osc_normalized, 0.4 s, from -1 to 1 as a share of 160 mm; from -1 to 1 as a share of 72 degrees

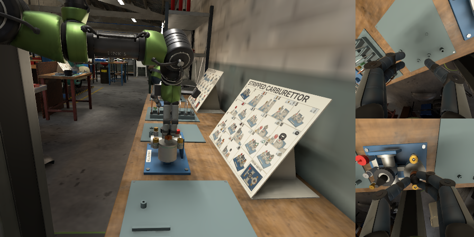R 412 -56 122, -1 -1 -100, 6 -100 1, 10, tips 0 -16 145, 12 12 146, -12 11 146. L 396 238 145, 15 18 -97, -62 -75 -24, 40, tips 0 29 146, 12 -28 146, -12 -28 146. Base. Camera 388 -641 331, 8 96 -28, 100 -7 6

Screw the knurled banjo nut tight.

[0.013, 0.003, -0.001, 0.002, -0.005, -0.549, 1.00, 0.000, 0.026, -0.006, 0.000, -0.013, -0.005, 0.000, -0.012, -0.005, 0.000, 0.000, 0.000, 0.000, 0.000, 0.000, 0.36, 0.000, 0.000, 0.000, 0.000, 0.000, 0.000, 0.000, 0.000, 0.000, 0.000, 0.000, 0.000]
